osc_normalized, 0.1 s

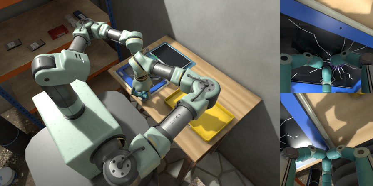R 331 84 849, 0 0 -100, -86 -51 0, 4, tips 0 -10 132, 8 5 132, -9 6 132. L 418 201 830, 3 -14 -99, 79 -60 11, 15, tips 0 16 130, 12 -9 126, -14 -7 129. Base. Camera 32 -373 1644, 30 49 -82, 79 -61 -8

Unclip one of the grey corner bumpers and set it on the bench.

[0.001, 0.002, -0.001, 0.000, 0.000, 0.000, 1.00, 0.000, -0.006, 0.000, 0.012, 0.007, 0.006, -0.012, 0.007, 0.006, 0.002, 0.003, -0.002, 0.000, 0.000, 0.000, 0.98, 0.000, -0.002, 0.006, 0.000, 0.000, 0.000, 0.000, 0.000, 0.000, 0.000, 0.000, 0.000]
